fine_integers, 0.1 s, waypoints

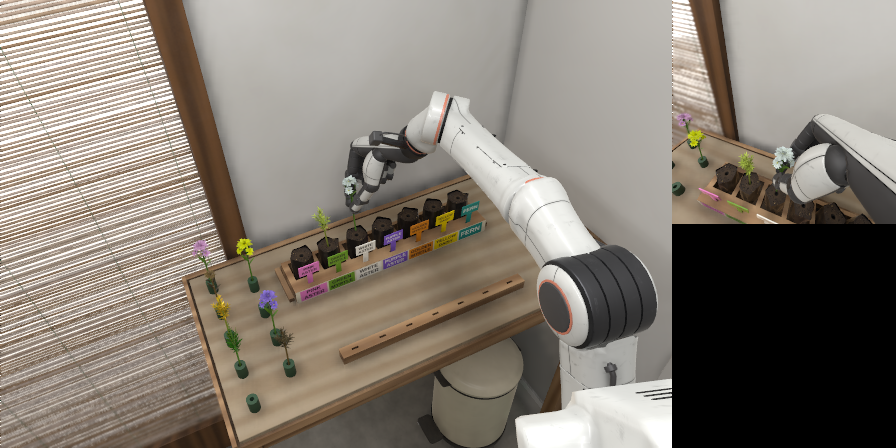R 726 98 184, -6 42 -91, 100 7 -3, 0, tips 21 56 176, 23 76 178, 9 64 90, -14 60 80, -31 60 72. Base. Camera -80 356 918, 70 -19 -68, -33 -94 -8
72619,9840,18371,-18975,-20325,-3859,0,2143,5618,17630,2327,7573,17787,943,6420,8959,-1411,6005,7975,-3113,5959,7192,0,0,0

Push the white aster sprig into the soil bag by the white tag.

72655,9739,17804,-18972,-20319,-3854,0,2242,6390,17402,2504,6865,17581,940,6420,8948,-1431,6036,7961,-3019,5888,7272,-16,39,0
